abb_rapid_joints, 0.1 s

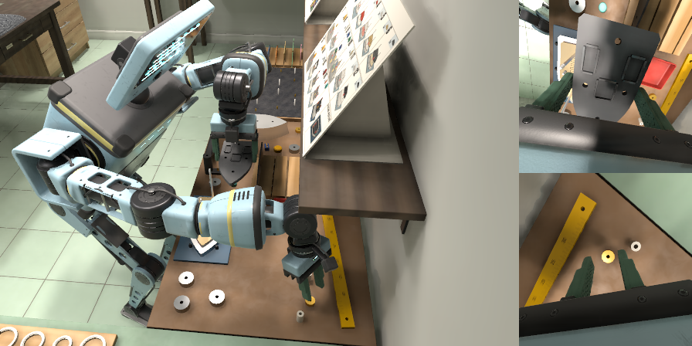R joints 132 14 -94 35 -95 82 43, 766 -239 66, 25 -9 -96, -37 -93 0, 36. L joints 149 8 -83 86 112 -102 9, 471 -21 207, 0 0 -100, 95 31 1, 90. Torso joints 255. Base. Camera 865 -768 862, -31 70 -65, 92 39 -1
T_ROB_R: MoveAbsJ [132.5,13.9,-94.0,35.3,-94.9,82.1,43.4], vmax, fine, tool0;
T_ROB_R: g_MoveTo 36.3;
T_ROB_L: MoveAbsJ [148.8,8.1,-82.6,85.6,111.6,-101.8,9.3], vmax, fine, tool0;
T_ROB_L: g_MoveTo 89.5;
Set_torso [254.9];
Set_base [0.0,0.0,0.0];

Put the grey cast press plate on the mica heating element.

T_ROB_R: MoveAbsJ [132.5,14.2,-94.0,35.9,-94.9,82.1,43.6], vmax, fine, tool0;
T_ROB_L: MoveAbsJ [148.8,4.8,-82.3,85.1,111.7,-101.1,12.1], vmax, fine, tool0;
T_ROB_L: g_MoveTo 79.3;
Set_base [0.0,0.1,0.0];
